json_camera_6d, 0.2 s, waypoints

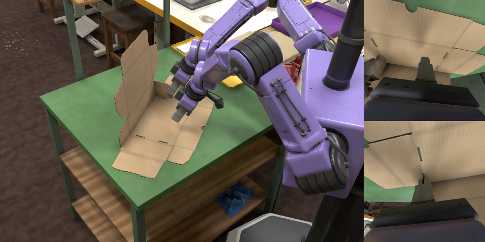R -38 -113 1421, -48 57 67, -31 61 -73, 2. L -17 -13 1280, -44 58 68, -31 62 -72, 0. Base. Camera 884, 3 -76 -65
{"right": {"position": [-0.038, -0.113, 1.421], "rotation": [0.824, 0.555, 0.115, -0.309, 0.610, -0.730], "gripper": 0.002}, "left": {"position": [-0.017, -0.013, 1.280], "rotation": [0.843, 0.530, 0.089, -0.311, 0.616, -0.723], "gripper": 0.000}, "base": [0.000, 0.000, 0.000]}

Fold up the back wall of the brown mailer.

{"right": {"position": [-0.040, -0.106, 1.430], "rotation": [0.838, 0.538, 0.093, -0.309, 0.609, -0.730], "gripper": 0.000}, "left": {"position": [0.103, 0.023, 1.277], "rotation": [0.848, 0.524, 0.080, -0.310, 0.613, -0.727], "gripper": 0.000}, "base": [0.000, 0.000, 0.001]}
